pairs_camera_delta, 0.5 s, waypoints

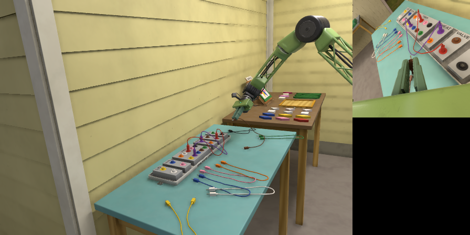R 331 11 1477, -54 73 -41, -53 9 85, 11. Base. Camera 1400, -8 -96 -26

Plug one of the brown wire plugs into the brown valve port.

position x=-66 y=-4 z=+27 rotation rx=+12.7 ry=-10.2 rz=-25.3 grip=-11
